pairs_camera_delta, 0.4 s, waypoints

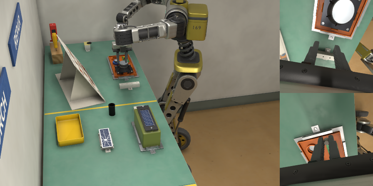R -119 -312 2349, -1 84 54, 99 -9 15, 12. L -106 -193 2065, -1 84 55, 98 -11 19, 36. Base. Camera 1090, 1 -84 -54

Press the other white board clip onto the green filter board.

R: position x=+14 y=+36 z=-30 rotation rx=+0.0 ry=-2.4 rz=-1.8 grip=-12 | L: position x=-11 y=+63 z=-95 rotation rx=-0.1 ry=+0.1 rz=-0.2 grip=+6 | base forward=+0 left=+0 turn_left=+0.0
